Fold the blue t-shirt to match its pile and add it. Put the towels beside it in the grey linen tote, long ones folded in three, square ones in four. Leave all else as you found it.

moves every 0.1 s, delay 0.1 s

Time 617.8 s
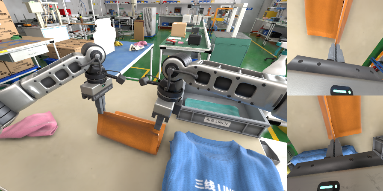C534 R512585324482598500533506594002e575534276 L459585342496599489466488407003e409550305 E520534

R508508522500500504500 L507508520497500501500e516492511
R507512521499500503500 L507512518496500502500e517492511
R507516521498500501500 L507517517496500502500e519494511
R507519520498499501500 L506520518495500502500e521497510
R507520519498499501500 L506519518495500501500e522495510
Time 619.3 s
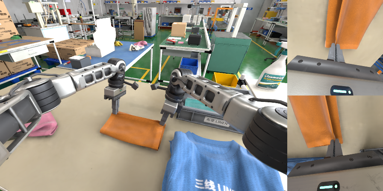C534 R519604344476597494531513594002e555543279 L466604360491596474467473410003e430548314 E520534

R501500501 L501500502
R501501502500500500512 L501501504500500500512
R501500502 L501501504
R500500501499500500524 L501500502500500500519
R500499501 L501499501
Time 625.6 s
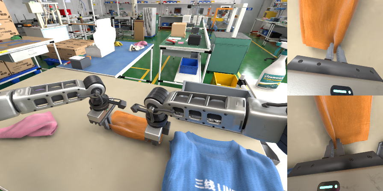C535 R511605325504599513533487593010e568538278 L460606344505599513466513407011e398547297 E520534

R505470509506501498500 L503469509506500498500
R505472510506500497500 L503472510506500498500
R504473511506500497500 L503473510507500498500
R504473510507500497500 L503473510507500498500
R504473510507500498500 L504473511507500497500
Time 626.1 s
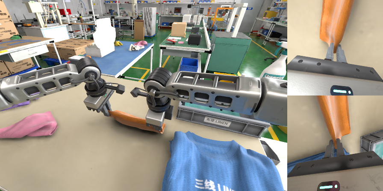C534 R513590330508597523533475591010e569528278 L462590349508597524466525409011e397543297 E520534

R506472511506500498500 L506472511506499497500
R509472512506500497500 L508472511506499498500
R511473512506500497500 L509472512507499498500
R510473512506500498500 L509473512507500498500
R510472512507499498500 L509472512507500498500
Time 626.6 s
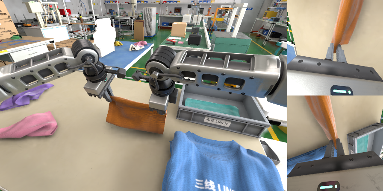C534 R517575336512593535532463587010e570520277 L466575355512593535469537413011e399541300 E520534

R510472512507499497500 L509472511506500498500
R510473512506500497500 L509473511506499497500e505491505
R511474512506500498500 L510474512507499497500
R519480512506500498500 L519480512507500497500
R528487512507500498500 L528487512506500497500
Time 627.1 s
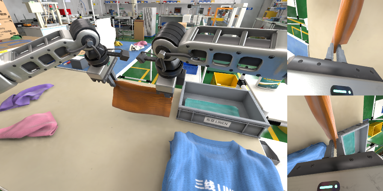C534 R522561343515588546529452583009e573514275 L471561361516588545471548417011e404538304 E520534

R533491512507500498500 L533490512506500497500
R534491512506500497500 L533491512506500497500
R533491512506500497500 L532491512507499496500
R533491512506500498500 L532491512507499496500
R533491512507500498500 L533490512507500496500
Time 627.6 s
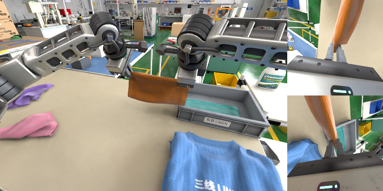C534 R539556349519581556527441576009e584513270 L488556367521581555475559423011e417537311 E520534

R533491512507500497500 L533490512506500496500
R533491511506501497500 L532491512506500496500
R533492512506501498500 L532491512506500497500
R535495511506500498500 L534495511506500497500
R536500510506500498500 L535499510506499496500
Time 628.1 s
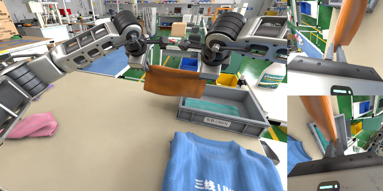C534 R557551356522573564525432569008e593514265 L506551374526573563479568429011e430537316 E520534

R536502510506500498500 L535502510506499496500
R535502510505500498500 L535503510505500497500
R536502510505500498500 L535503510505500497500
R536503510505500498500 L535502510505499496500
R536503510506500498500 L535502510505499496500
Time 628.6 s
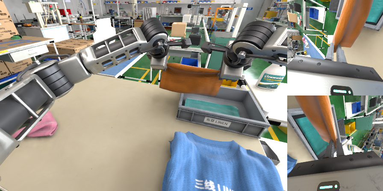C534 R576552361524566571522425562008e601518260 L525552379530566569484575436010e446538318 E520534

R536501510506500498500 L535502510505500497500
R536502510506500498500 L535502510506500497500
R536502510505501498500 L535502511506499496500
R536502510505501498500 L536503511505499496500
R535503511506500498500 L535504511505499496500
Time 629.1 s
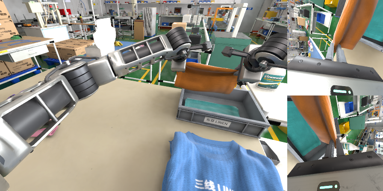C534 R595554367527558577519418554008e606522256 L544553385533557575489581443010e463538316 E520534

R531510513506500498500 L530511512505500496500
R525519515505500498500 L525519515504500496500
R522523517504500498500 L522525517504499496500e528503490
R521524516504500498500 L521525517504499497500e531500487
R515523512504500499500 L515523513504500498500e524502488
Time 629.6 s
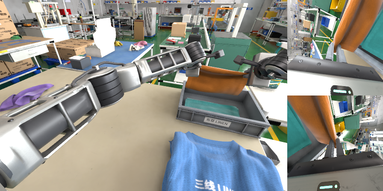C535 R610561374528550582517413547008e605530258 L559561392535549580495586449010e480539311 E520534

R507523510504500499500 L507523510503500498500e515504491
R503523509503500499500 L502524509503499498500e513506492
R502522508502500499500 L501522509
R502513504 L501514505
R500504501 L500505502501500500500
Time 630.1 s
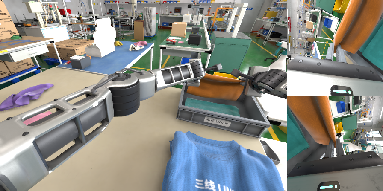C535 R613573379529545584515411543008e601537262 L562572397536545582497588453010e488542306 E520534

hold
R500500500
R501500500501500500500
hold
hold
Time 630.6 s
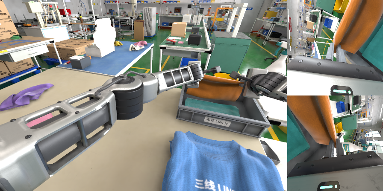C535 R613574379529544585515410542008e601537262 L562573397536544582497589454010e488542306 E520534

hold
R500500500
hold
hold
hold
